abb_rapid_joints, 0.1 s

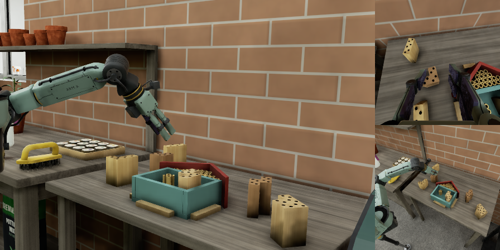R joints -69 94 66 118 -76 -80 135, 779 59 165, 65 -6 -76, -9 -100 0, 51. Torso joints 619. Base. Camera -19 -880 360, 69 71 -14, 72 -69 3
MoveAbsJ [-68.6,94.1,66.3,117.8,-76.1,-79.9,134.6], vmax, fine, tool0;
g_MoveTo 50.9;
Set_torso [618.5];
Set_base [0.0,0.0,0.0];

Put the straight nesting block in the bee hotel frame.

MoveAbsJ [-71.0,91.3,66.7,111.9,-76.4,-76.2,145.4], vmax, fine, tool0;
Set_torso [617.1];
Set_base [-0.1,0.1,0.0];
